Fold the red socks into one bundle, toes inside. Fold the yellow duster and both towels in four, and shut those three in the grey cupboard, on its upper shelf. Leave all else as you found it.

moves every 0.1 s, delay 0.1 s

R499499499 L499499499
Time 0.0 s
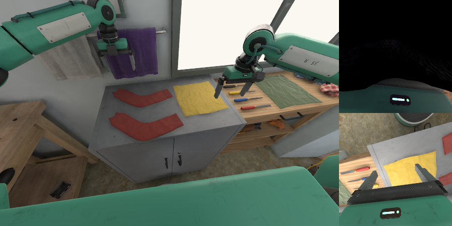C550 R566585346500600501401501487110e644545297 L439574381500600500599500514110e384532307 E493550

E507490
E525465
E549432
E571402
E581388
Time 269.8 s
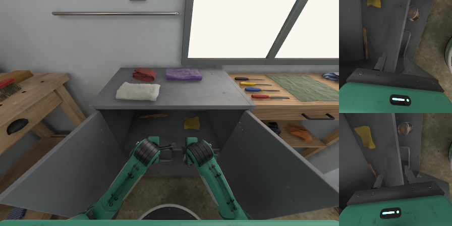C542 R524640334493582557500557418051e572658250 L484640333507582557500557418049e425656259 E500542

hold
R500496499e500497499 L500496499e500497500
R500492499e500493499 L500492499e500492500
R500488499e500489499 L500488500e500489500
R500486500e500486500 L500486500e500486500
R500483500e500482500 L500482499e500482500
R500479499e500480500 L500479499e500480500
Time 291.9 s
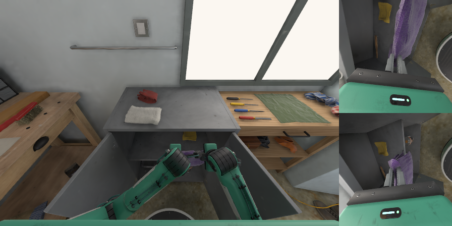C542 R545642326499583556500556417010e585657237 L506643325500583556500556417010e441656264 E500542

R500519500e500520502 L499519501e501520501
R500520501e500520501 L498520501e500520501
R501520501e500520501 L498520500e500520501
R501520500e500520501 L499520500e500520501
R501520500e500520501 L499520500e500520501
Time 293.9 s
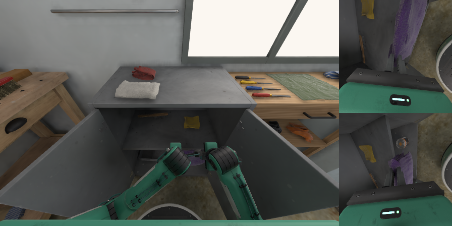C542 R546640326499583556500556417010e585658239 L506641325500583556500556417010e442655265 E500542

L499501501
hold
hold
hold
hold
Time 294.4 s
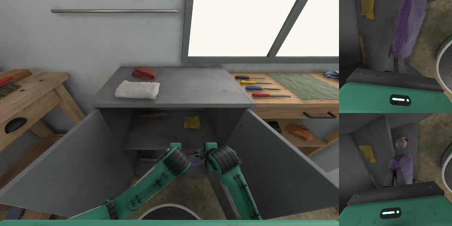C542 R545640326499583556500556417010e585658239 L506641325500583556500556417010e442655265 E500542

hold
hold
hold
hold
hold
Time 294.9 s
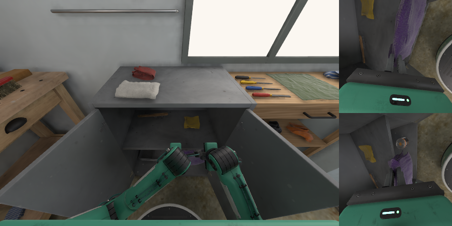C542 R546640326499583556500556417010e585658239 L506641325500583556500556417010e442655265 E500542

hold
hold
hold
hold
R501500510502500499500 L499500510502500501500
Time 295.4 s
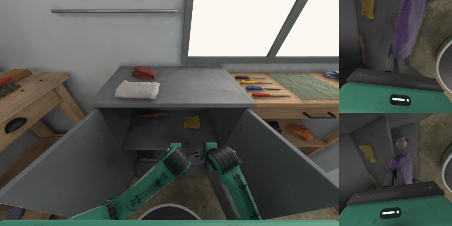C542 R546640326499583556500556417010e585658239 L506641325500583556500556417010e442655265 E500542

R501501521504500499500 L498500521504500501500
R501502533506501499500 L498501533506499500500
R501501540508501499500 L498501540508499500500
R501501543509500500500e500498515 L498501543509500500500
R502501543509500500500e499498514 L498501543509500500500
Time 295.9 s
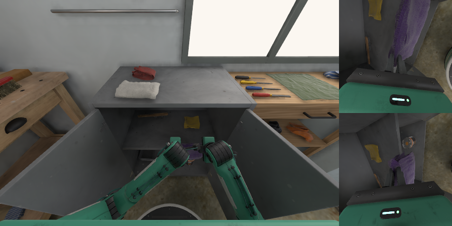C542 R546640339500578562500562422010e585657245 L506641337500578562500562422010e440653270 E500542

R501502543509501499500e499498517 L498501543508499501500
R501502543507501499500e498497520 L498501543507499501500
R501502543506500500500e497496523 L498502544506500500500
R502503542505500500500e497496523 L498502543505500500500
R502504542504500499500e496495524 L499503542504500500500
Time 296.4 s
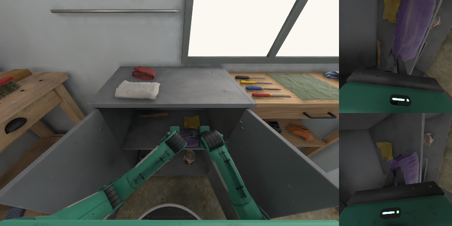C542 R546641361500569572500572431010e584656255 L506642360500569572500572431010e437649278 E500542

R501504542504501499500 L499503542503500500500
R501504543 L498504543
R501505543501500500500 L498505543
R501506537499500500500 L499506538
R501508529498500500500 L499507530499499500500
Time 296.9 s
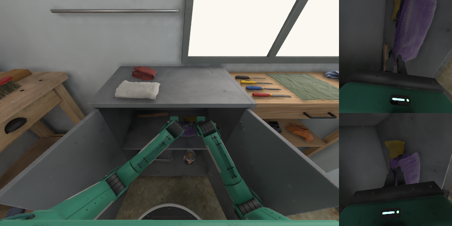C542 R546644384500566575500575434009e581652269 L506645383500567575500575433010e439644288 E500542

R501511519498500500500 L498511520498499500500
R501513510498500500500 L498513511497500500500
R501509504498500499500 L498509504
hold
hold
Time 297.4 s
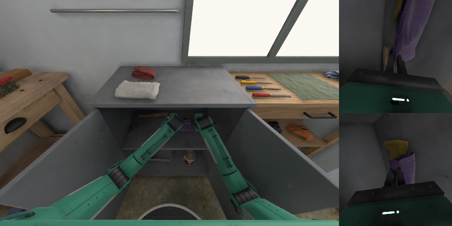C542 R546649393500569572501572431009e580649275 L506650392500569572500572431010e441641292 E500542

hold
hold
hold
hold
hold
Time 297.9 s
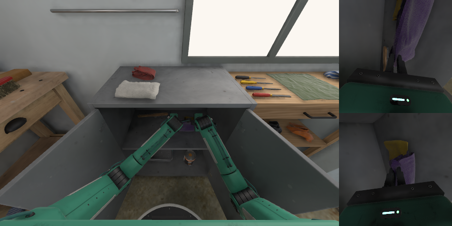C542 R546649393500570572501572430009e580649275 L506650392500569572500572431010e441641292 E500542

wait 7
R501500495 L499500495
R501501488 L499501489
R501503483 L498503484
R501506481e500507483 L498505481499500501500
R501511481499501500500 L498511481
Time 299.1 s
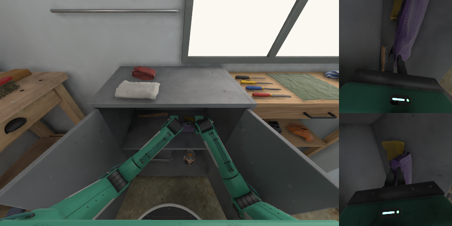C542 R546650387500569572501572431009e581651272 L506651386500569572500572431010e440643290 E500542

R501515482498501500500 L498515483498499500500
R502517486 L498517486498499500500
R502517489498500500500 L498517490
R502514493 L497515494499500501500
R501510496 L497510497498500500500
